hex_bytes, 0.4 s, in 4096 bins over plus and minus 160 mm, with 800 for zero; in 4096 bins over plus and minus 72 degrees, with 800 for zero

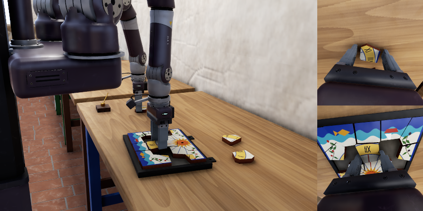R 5 390 893, 1 100 0, -36 0 93, 54. L -90 407 1331, 0 100 0, -12 0 99, 73. Base. Camera 431, 0 29 96, 100 -1 0

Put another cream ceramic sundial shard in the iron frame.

80380E80380080080091680080080080080080039C800800800
